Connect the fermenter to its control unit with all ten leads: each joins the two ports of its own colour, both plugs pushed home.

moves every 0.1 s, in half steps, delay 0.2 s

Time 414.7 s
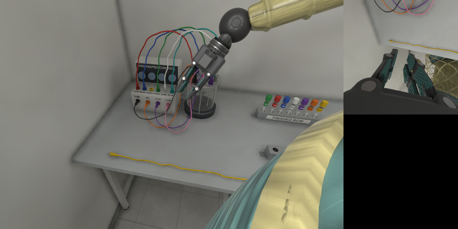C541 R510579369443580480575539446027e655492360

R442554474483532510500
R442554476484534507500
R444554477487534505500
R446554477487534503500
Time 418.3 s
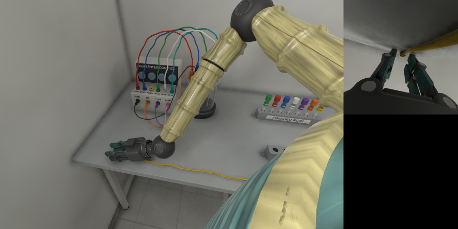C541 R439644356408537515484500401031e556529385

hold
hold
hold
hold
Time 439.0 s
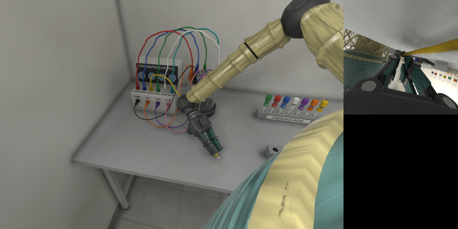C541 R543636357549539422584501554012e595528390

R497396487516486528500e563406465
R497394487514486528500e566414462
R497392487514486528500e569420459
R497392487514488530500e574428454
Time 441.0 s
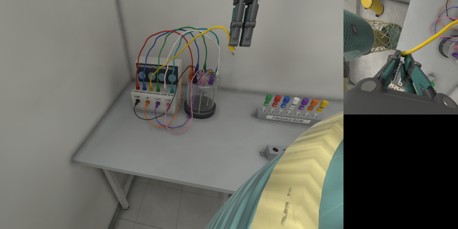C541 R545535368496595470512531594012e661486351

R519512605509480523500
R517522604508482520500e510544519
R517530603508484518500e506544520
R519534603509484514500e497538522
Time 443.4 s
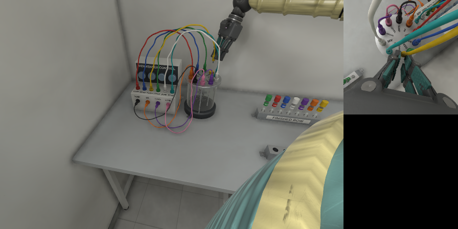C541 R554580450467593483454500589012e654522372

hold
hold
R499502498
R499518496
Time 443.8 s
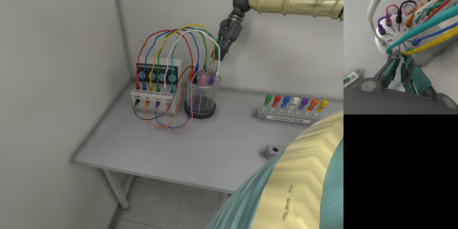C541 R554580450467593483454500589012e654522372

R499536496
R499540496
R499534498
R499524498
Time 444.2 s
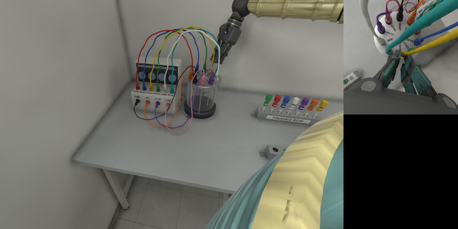C541 R554585450467593483454500589012e655523372

R499518498
R500514500
R500514500
hold
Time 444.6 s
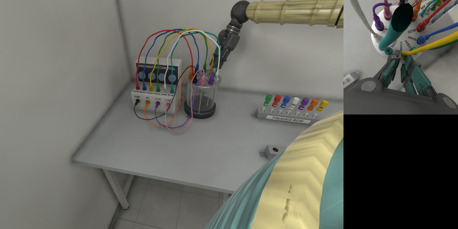C541 R554590450467593483454500589012e655525373

R499506496
hold
hold
hold
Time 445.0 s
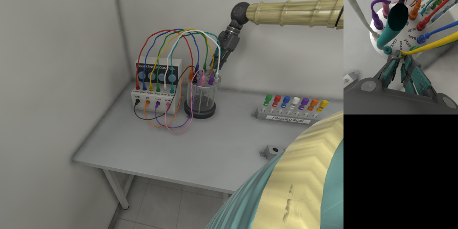C541 R554591450466593484455499589012e655526373

R501514496502498500500e506514499
R501526496504498501500
R503536495503500497500
R503546495502500492500
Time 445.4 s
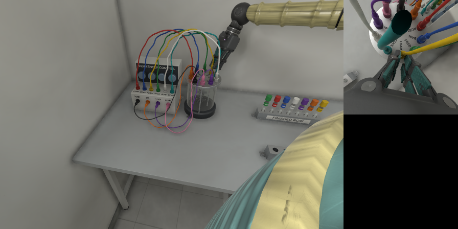C541 R554592450465593485454497589012e656527373

R503542495
hold
hold
R501528496499498494500
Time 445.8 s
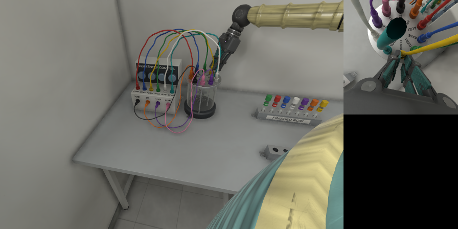C541 R554593450464592486455496589012e657528372

R499518498499498496500
R499506498
R499498498500498498500
R499496498500498500500
hold
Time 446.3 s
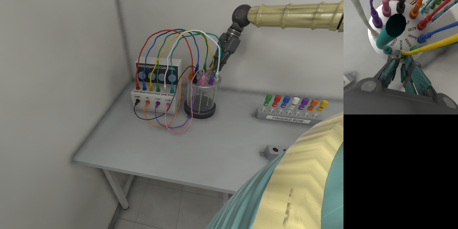C541 R554593450464592486455496589012e657527372

hold
R499496498500500500514
hold
hold
hold
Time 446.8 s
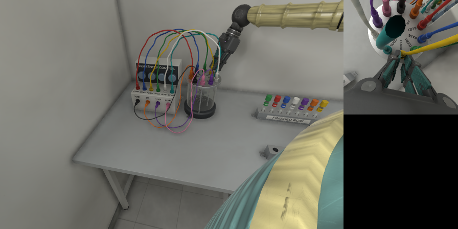C541 R554593450465592486454496589013e657527372

hold
R498500500
hold
hold
hold
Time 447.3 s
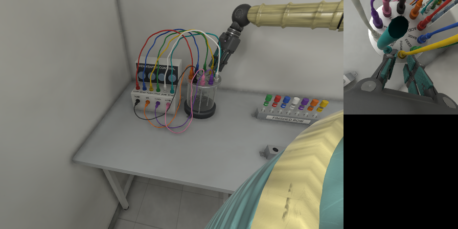C541 R554592450464592486454496589027e657527372

R515482508
R529460515e510494492
R535434516e510484490
R534418514e509476490
R530404511500502500500e509470488
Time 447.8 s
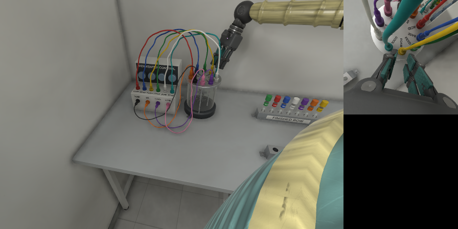C541 R557588451464592486454496589027e658526371

R527400508500506500500e507468487
R516396500501516502500e515466481
R504396491501526504500e520464476
R491404484501532504500e520464474
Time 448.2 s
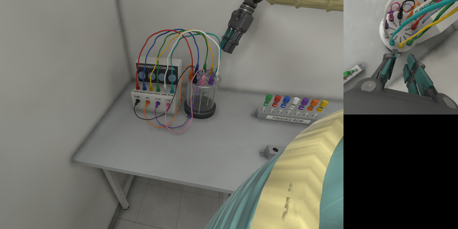C541 R564568454464592487456496590027e660520368

R482416479503536507500
R475432474503536507500
R472446469503536507500
R469460464503536507500
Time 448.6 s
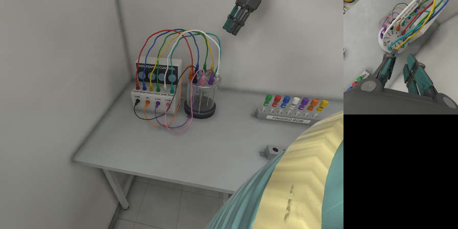C541 R563548451458591497479493597027e665512363

R464470461503534507500
R460478458503534507500e517488481
R459486454501536506500
R457492453500536508500
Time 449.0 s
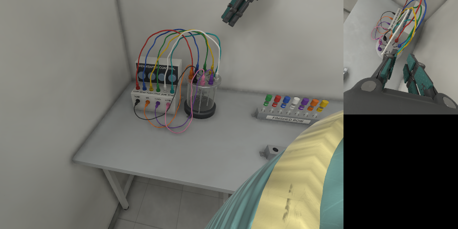C541 R557538444455589512507490599027e669507357

R456494451502536509500
R454500448503536507500
R454504448503536507500e496476491
R453506446501536506500e489474495
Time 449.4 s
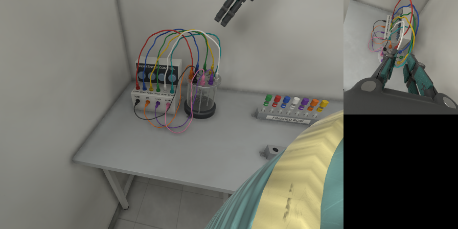C541 R548536434456586526534490593027e672502353

R453508446501536506500e482468496
R451510446501536506500e476462498
R451512444501536506500e469458501
R451514444503536507500e460454503
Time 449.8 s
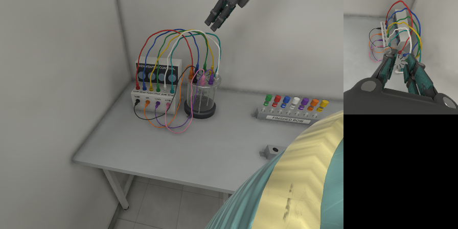C541 R538538422461583539560490580027e669496351

R451516444503536507500e451454507
R451516444501536506500e442452509
R451516444501536506500e434450509
R451516444501536506500e425448512
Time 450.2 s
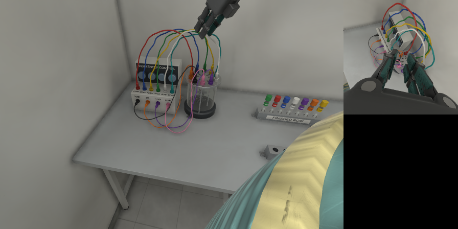C541 R527541410470581551580492560027e660486352

R451516444501536506500e417448512
R451516444501536506500e410448508
R451516444501536506500e404452507
R455514446501536504500e402456506
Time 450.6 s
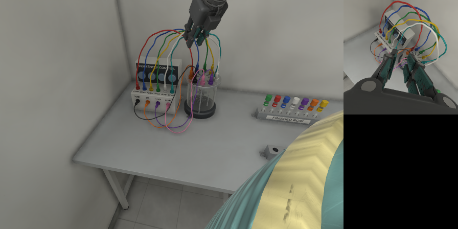C541 R517544398481578559593496536027e644475354

R460514452501532504500e409462504
R474508471501518502500e445478500
R492502490
hold
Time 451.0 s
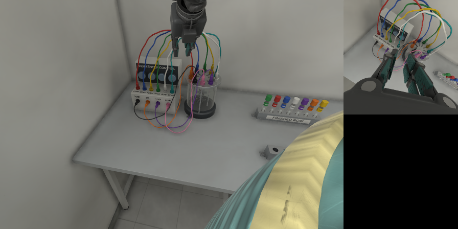C541 R507547386494577564599500510027e624465355

hold
hold
R496500499500500500500
R500500500
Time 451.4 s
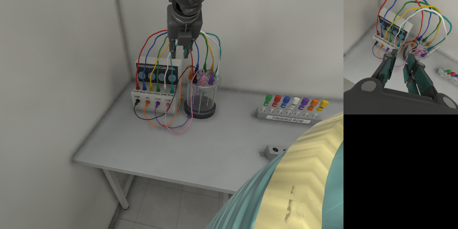C541 R506548385495577564600500508027e621464355

hold
hold
hold
hold
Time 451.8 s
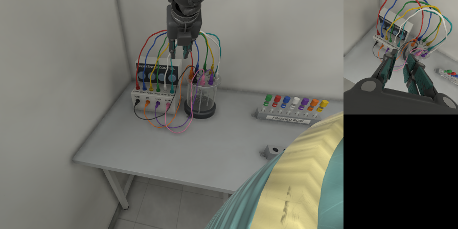C541 R506548385495577564600500508027e621464355

hold
hold
hold
hold
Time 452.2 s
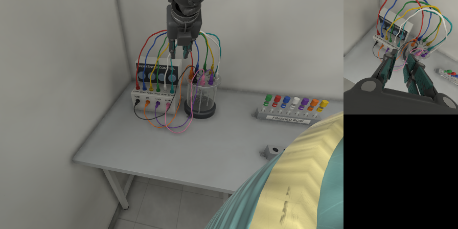C541 R506548385495577564600500508027e621464355

hold
hold
hold
hold
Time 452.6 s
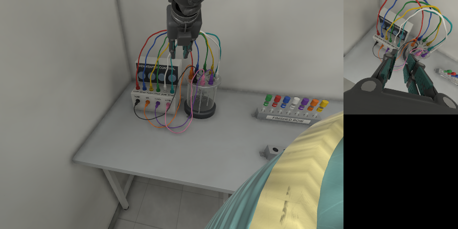C541 R506548385495577564600500508027e621464355

done
